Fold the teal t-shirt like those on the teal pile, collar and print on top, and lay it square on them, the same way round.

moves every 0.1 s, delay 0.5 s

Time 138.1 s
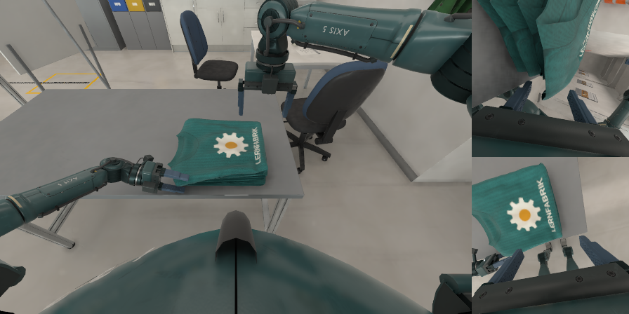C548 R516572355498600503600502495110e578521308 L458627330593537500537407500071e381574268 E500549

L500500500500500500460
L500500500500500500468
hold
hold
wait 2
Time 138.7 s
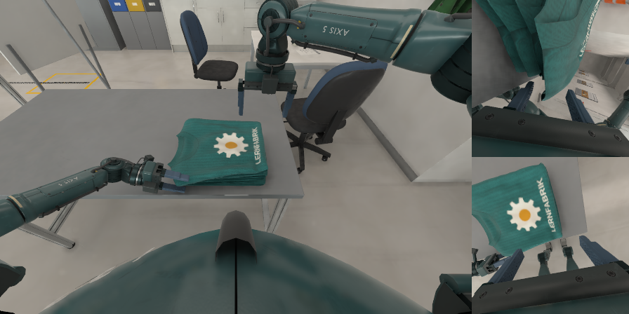C548 R516572355498600503600502495110e578521308 L458627330593537500537407500055e381574268 E500549

L500500500500500500490
L500500500500500500490
L500500500500500500491
L500500500500500500491
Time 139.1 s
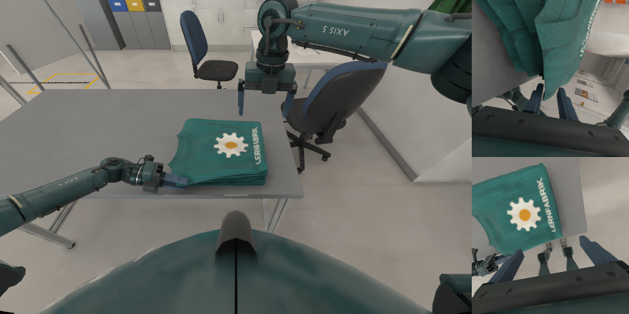C548 R516572355498600503600502495110e578521308 L458627330593537500537407500028e381574268 E500549

L500500500500500500495
hold
hold
hold
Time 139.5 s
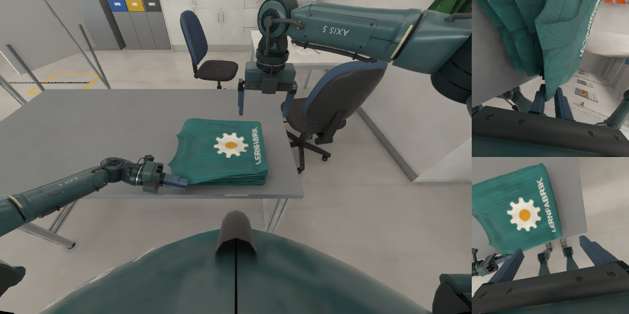C548 R516572355498600503600502495110e578521308 L458627330593537500537407500013e381574268 E500549

hold
L500500500500500500490
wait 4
L500498500
L500496500
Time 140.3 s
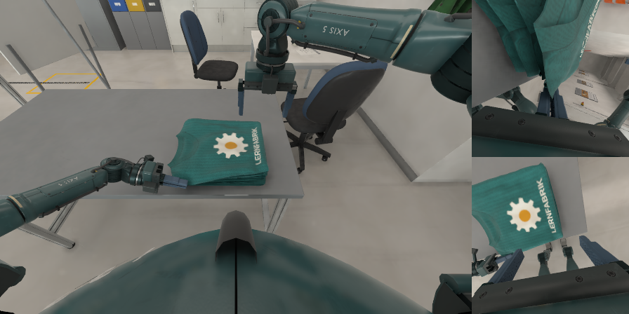C548 R516572355498600503600502495110e578521308 L458627330593537499537407500004e381574268 E500549

L500494501
L500492501
L500491502
L500491502
L500491503
L500491504
L500493506
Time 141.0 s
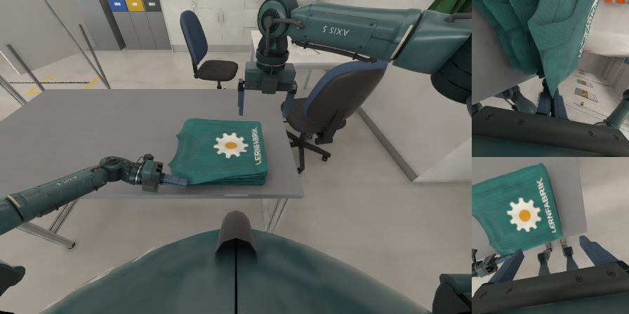C548 R516572355498600503600502495110e578521308 L458625330593537499537407500004e380572268 E500549

L500495507
L500497507
L500498508
L500499509
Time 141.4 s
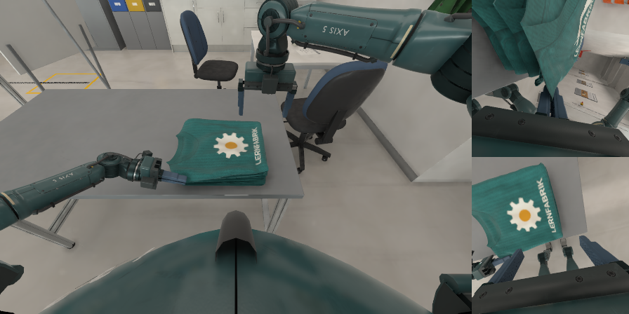C548 R516572355498600503600502495110e578521308 L458621331593537500537407500004e380571268 E500549

L500499508
L500499507
L500500506
L500500504
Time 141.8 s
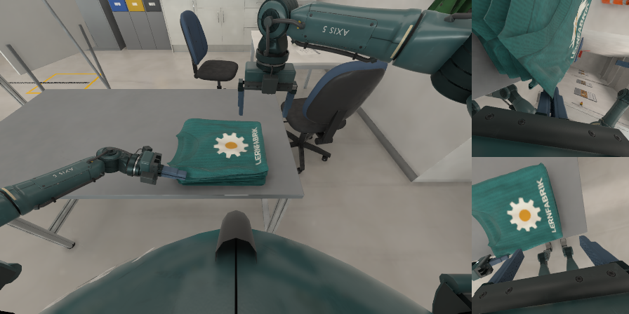C548 R516572355498600503600502495110e578521308 L458619334593537499537407500004e381571270 E500549

L500500502
hold
hold
hold
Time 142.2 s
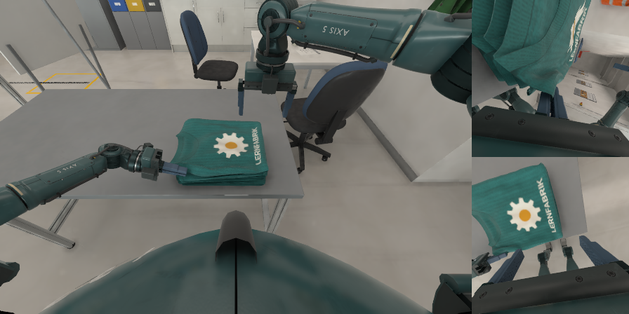C548 R516572355498600503600502495110e578521308 L458619338593537499537407500004e382571272 E500549

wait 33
L500496500500500500526
L499493501500500500529
L491492501
L482494500500500500520
L474494500
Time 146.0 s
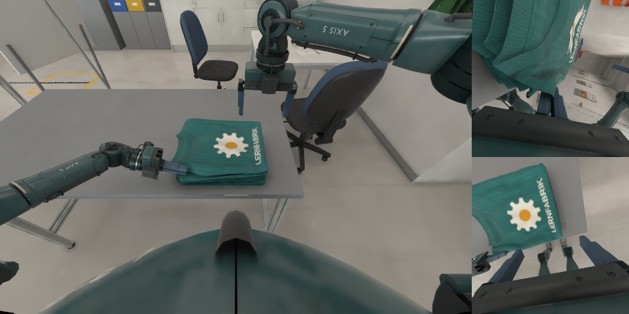C548 R516572355498600503600502495110e578521308 L458619338593537500537407500004e383572273 E500549

L470492500500500500508
L469488501
L472484502500500501500
L480482502500500506500
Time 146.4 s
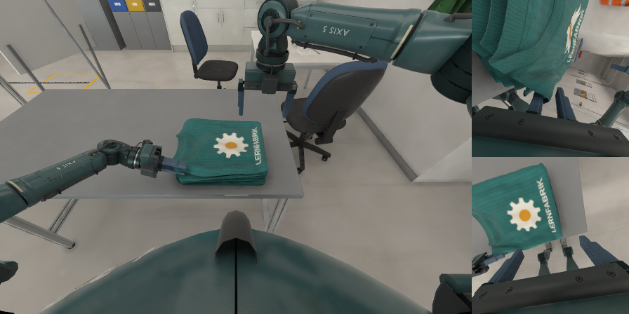C548 R516572355498600503600502495110e578521308 L455616339593537500537407500032e381570272 E500549

L489481501500500511504
L494481501500500514500
L496482502500500515500
L498484503500500515500
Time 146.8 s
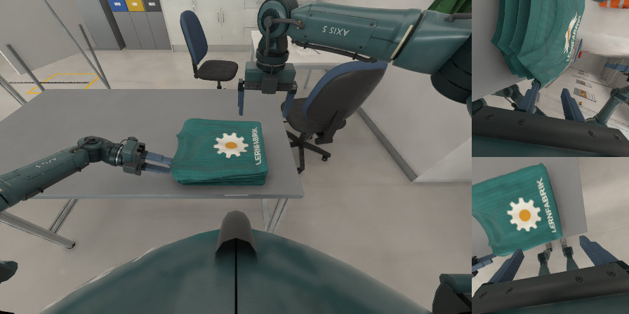C548 R516572355498600503600502495110e578521308 L443612339593538500538407500044e378566269 E500549

L500486503500500514505e497482504
L501488503500500514500
L503491503500500515500
L509492503499500515500
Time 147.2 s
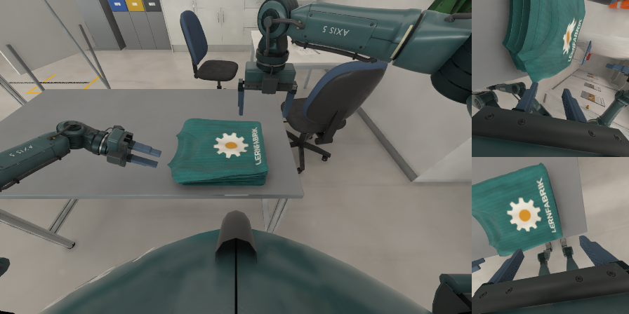C548 R516572355498600503600502495110e578521308 L438604340585552500552415500048e374558268 E500549

L514492504499500515504
L517493505500500515500
L519495505500500516500
L520496505500500515500
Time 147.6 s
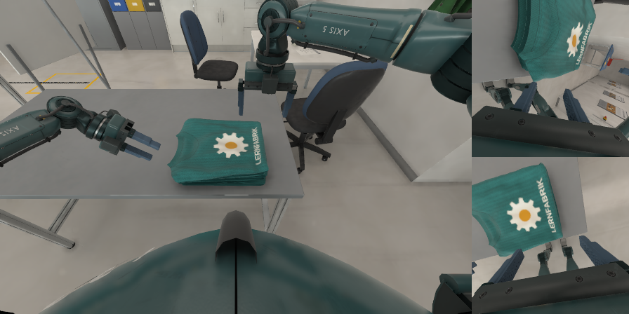C548 R516572355498600503600502495110e578521308 L438598341572569500569428499053e374551271 E500549

L520496505501500514504
L518498504501500514500
L517500504500499513500
L516502503500499512500
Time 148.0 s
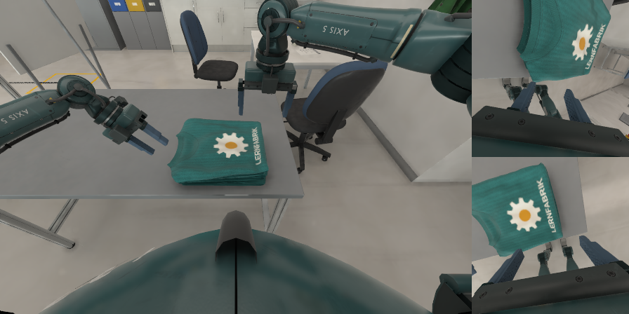C548 R516572355498600503600502495110e578521308 L444595343555584500584445500057e378548279 E500549

L516502504500500512505
L517503503500500511500
L517504503500500511500
L516505504500500511500
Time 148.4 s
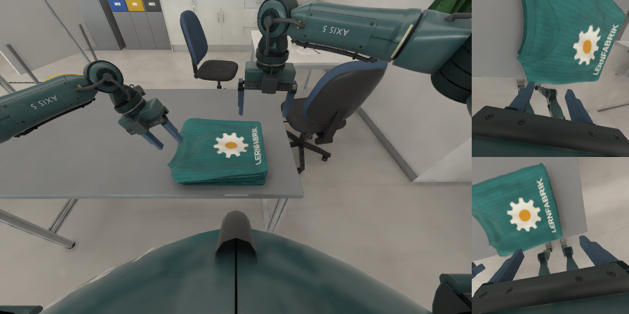C548 R516572355498600503600502495110e578521308 L452594345535594500594465499061e385545289 E500549

L516507504500500510504
L516508503500500510500
L515508502500500509500
L510505502500500505500
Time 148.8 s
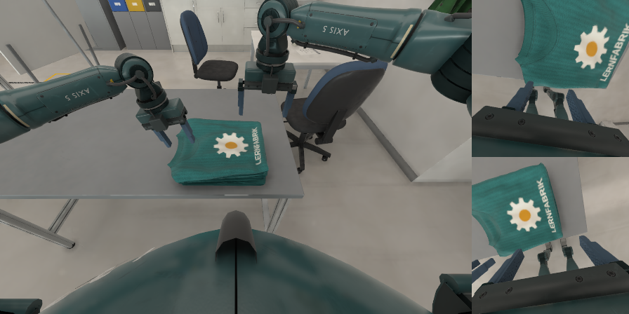C548 R516572355498600503600502495110e578521308 L459595346519598500598481500066e394543297 E500549

hold
L500500500500500500500
hold
L500501500
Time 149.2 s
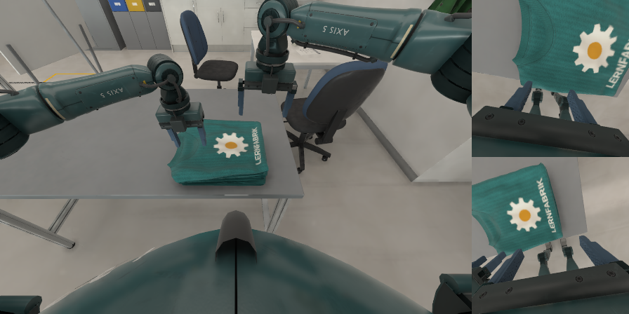C548 R516572355498600503600502495110e578521308 L466598348503600500600497500070e405542304 E500549

L500505500
L500511499
L500519499
L500525499
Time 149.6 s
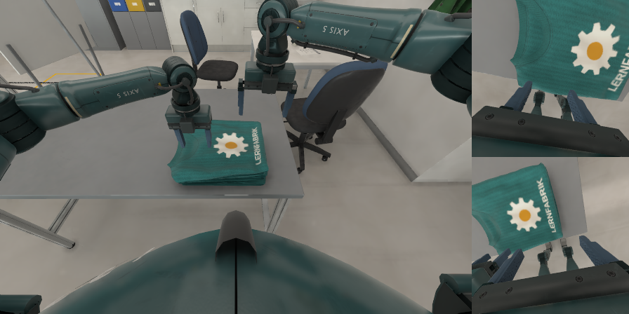C548 R516572355498600503600502495110e578521308 L468599348500600500600500500070e406542305 E500549

L500530499
L500532499
L500531499
L500528499
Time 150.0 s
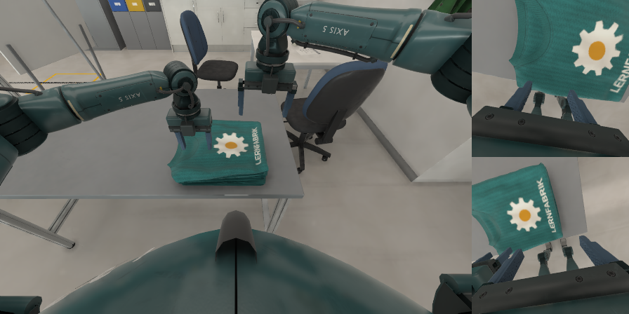C548 R516572355498600503600502495110e578521308 L468603348500600500600500500070e406544304 E500549

L500522499
L500515499
L500510500
L500509500
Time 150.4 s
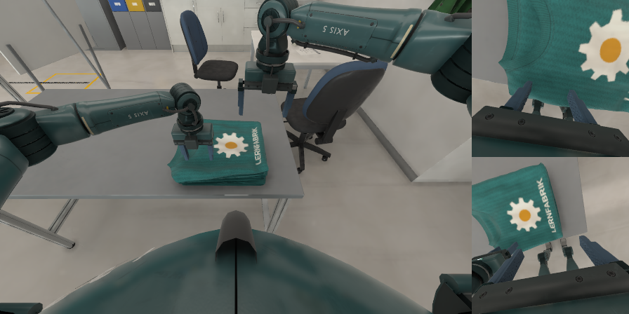C548 R516572355498600503600502495110e578521308 L468616347500600500600500500070e407551304 E500549

L500508500
L500507500
L500508500
hold
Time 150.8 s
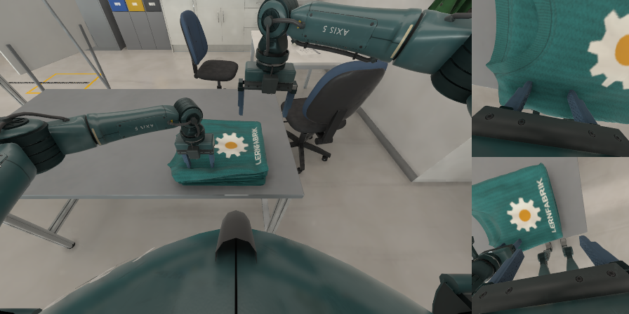C548 R516572355498600503600502495110e578521308 L468624347500600500600500500070e408554304 E500549

hold
hold
hold
hold
hold
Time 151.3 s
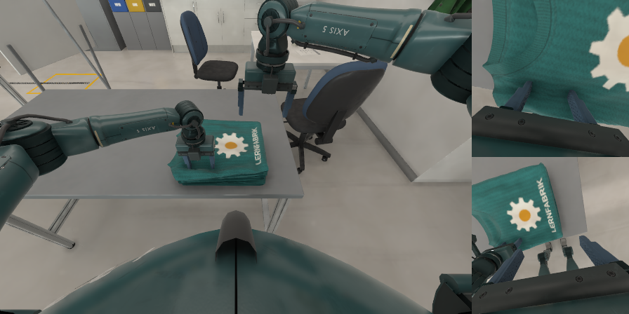C548 R516572355498600503600502495110e578521309 L468624348500600500600500500070e408555304 E500549

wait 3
L500505500
L500503500
L500503501
hold
L500503502500501500500
L500503503
L500503504500502500500
L501503505500502500500
L501503506500502500500
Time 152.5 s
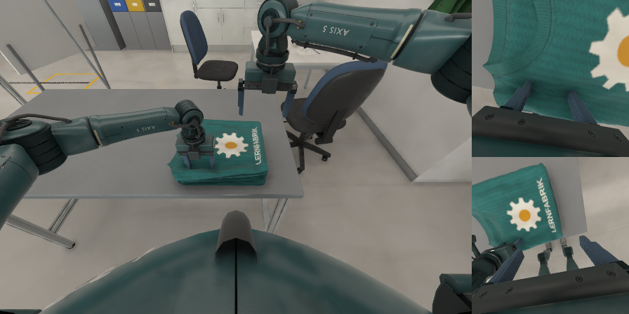C548 R516572355498600503600502495110e578521308 L468624347500600500600500500070e408554304 E500549

L500503506500502500500
L500503506501502500500
L501503506501502500500
L501503505
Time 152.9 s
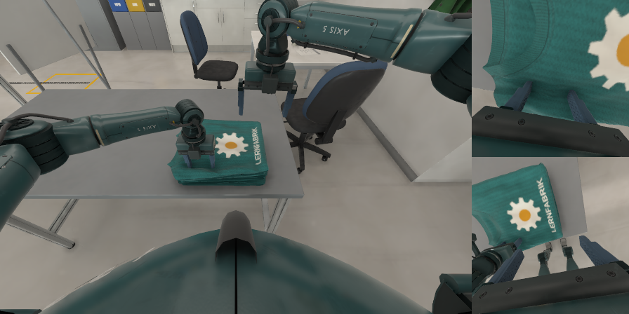C548 R516572355498600503600502495110e578521309 L468624348500600500600500497070e409554304 E500549

L500503504500501500500
L500503504
L500503504501501500500
hold
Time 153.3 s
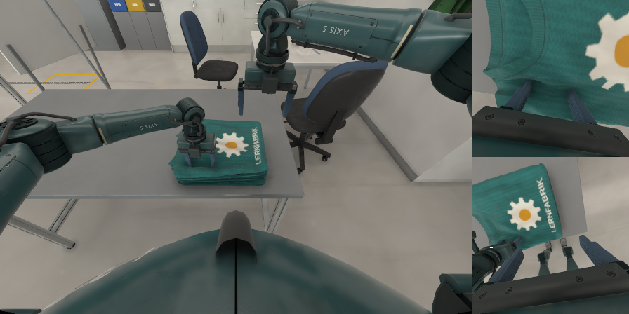C548 R516572355498600503600502495110e578521309 L468624350500600500600500494070e410554305 E500549

hold
hold
hold
hold
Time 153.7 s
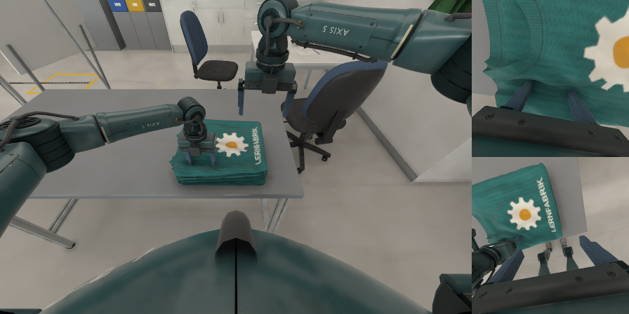C548 R516572355498600503600502495110e578521308 L468624351500600499600500493070e411554305 E500549

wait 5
L500500501
L500495501
L500489501
L500482501500500500508
L499478500
L499477500500500499513
L498476500
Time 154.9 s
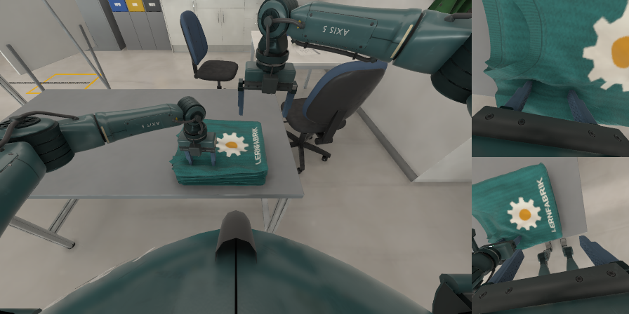C548 R516572355498600503600502495110e578521308 L468623351500600500600500492070e411554305 E500549

L497473500500500500508
L495471500e496482501
L493469500500500500508
L490467499
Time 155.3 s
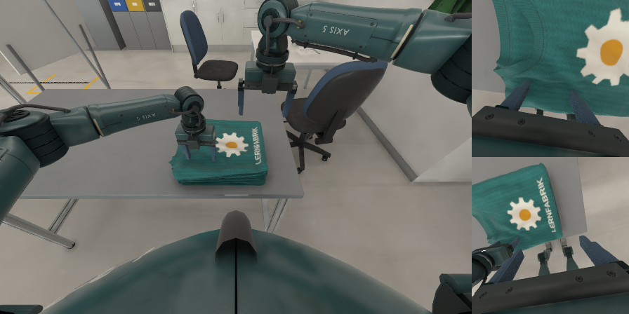C548 R516572355498600503600502495110e578521308 L468615351500600500600500492086e409550305 E500549

L486466499500500500508
L481466499
L478467498
L476470498
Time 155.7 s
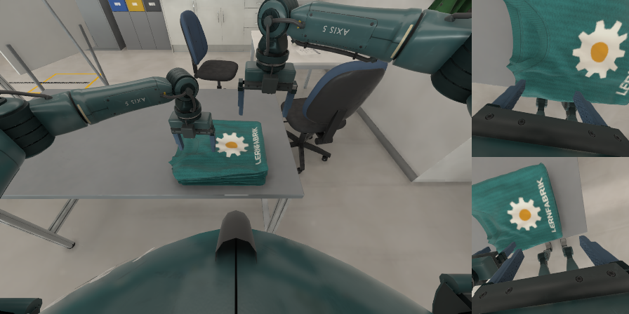C548 R516572355498600503600502495110e578521308 L466603351500600500600500492102e407543305 E500549

L475474498
L474478498
L473481498
L473484498
